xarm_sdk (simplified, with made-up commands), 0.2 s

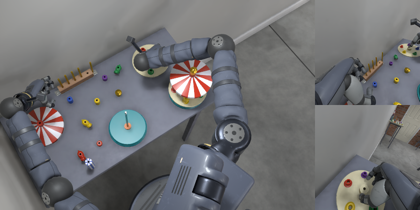R 559 -441 859, 33 -8 -94, -21 -98 0, 26, tips 15 18 124, 15 75 125, 6 44 75, -10 40 66, -21 39 60. L 685 -13 989, -31 -33 -89, -73 68 0, 25, tips 16 -19 107, 17 -75 107, 6 -43 74, -10 -40 66, -21 -39 59. Base. Camera 104 154 2216, 19 -30 -94, -77 -63 4
right.set_servo_cartesian([559.3, -440.7, 858.9, 179.8, -19.9, -12.2])
right.set_gripper_position(231)
right.move_thumb(15.2, 18.3, 124.4)
right.move_index(14.9, 75.0, 125.3)
right.move_middle(6.0, 43.9, 74.5)
right.move_ring(-9.6, 40.1, 66.4)
right.move_little(-20.8, 39.2, 59.6)
left.set_servo_cartesian([685.2, -12.9, 988.7, -180.0, -27.1, -133.0])
left.set_gripper_position(223)
left.move_thumb(16.1, -18.8, 106.8)
left.move_index(16.6, -74.5, 107.4)
left.move_middle(6.2, -43.5, 74.1)
left.move_ring(-9.7, -40.3, 65.7)
left.move_little(-21.5, -39.3, 59.5)
base.move(0.0, 0.0, 0.0)

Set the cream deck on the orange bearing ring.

right.set_servo_cartesian([557.2, -441.7, 842.7, 179.8, -19.9, -17.2])
right.set_gripper_position(232)
right.move_thumb(15.3, 18.5, 124.4)
right.move_index(14.7, 75.0, 125.3)
right.move_middle(6.0, 43.9, 74.8)
right.move_ring(-9.7, 40.2, 66.7)
right.move_little(-20.6, 39.2, 59.6)
left.set_servo_cartesian([685.1, -13.0, 988.4, -180.0, -27.1, -133.0])
left.set_gripper_position(222)
left.move_thumb(16.1, -19.6, 106.8)
left.move_index(16.6, -74.4, 107.3)
left.move_middle(6.2, -43.6, 73.6)
left.move_ring(-9.7, -40.5, 65.7)
left.move_little(-21.3, -39.3, 59.5)
base.move(0.1, 0.0, 0.0)
